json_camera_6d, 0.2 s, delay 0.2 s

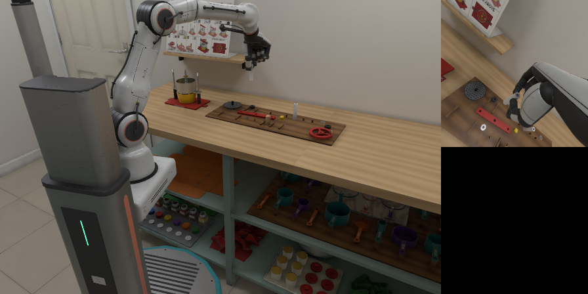R 146 -356 1519, 4 88 48, 40 -45 80, 4, tips 25 48 154, 26 81 157, 9 64 89, -14 61 79, -31 59 72. Base. Camera 1495, -3 -88 -48
{"arm": {"position": [0.146, -0.356, 1.519], "rotation": [-0.915, -0.163, 0.369, 0.402, -0.452, 0.796], "gripper": 0.004, "thumb": [0.025, 0.048, 0.154], "index": [0.026, 0.081, 0.157], "middle": [0.009, 0.064, 0.089], "ring": [-0.014, 0.061, 0.079], "little": [-0.031, 0.059, 0.072]}, "base": [0.000, 0.000, 0.000]}

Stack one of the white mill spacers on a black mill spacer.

{"arm": {"position": [0.057, -0.387, 1.551], "rotation": [-0.920, -0.160, 0.357, 0.389, -0.455, 0.801], "gripper": 0.000, "thumb": [0.025, 0.053, 0.152], "index": [0.026, 0.076, 0.154], "middle": [0.009, 0.064, 0.089], "ring": [-0.014, 0.061, 0.079], "little": [-0.030, 0.059, 0.072]}, "base": [0.000, 0.000, 0.000]}
